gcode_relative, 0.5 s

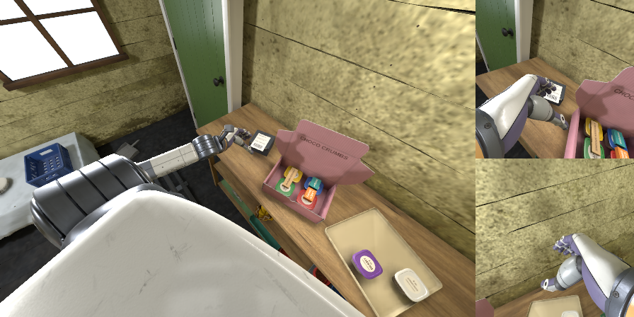R 368 -476 393, 84 33 -43, 50 -79 35, 75, tips 15 2 124, 21 90 126, 4 93 125, -12 93 122, -28 94 107. L 503 262 236, 49 -62 -61, -78 -62 0, 75, tips 15 -2 126, 21 -92 126, 4 -92 125, -12 -94 122, -27 -94 107. Base. Head 36 54. Camera 107 42 754, 47 34 -81, 58 -81 0

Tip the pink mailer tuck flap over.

T1 G91 G1 X118.1 Y20.5 Z-13.4 A-10.1 B8.8 C5.9 S42.5
T1 M100 (thumb) 0.9 19.6 -1.8
T1 M100 (index) 0.0 -11.9 -0.9
T1 M100 (middle) 0.0 -9.9 -0.9
T1 M100 (ring) 0.0 -12.0 0.0
T1 M100 (little) -0.4 -11.6 0.0
T2 G91 G1 X4.7 Y-0.9 Z0.2 A0.0 B0.0 C0.0 S47.8
T2 M100 (thumb) 0.1 -12.2 0.2
T2 M100 (index) 0.0 13.4 -0.6
T2 M100 (middle) 0.0 11.9 0.1
T2 M100 (ring) 0.0 11.1 -0.1
T2 M100 (little) 0.0 14.3 1.1
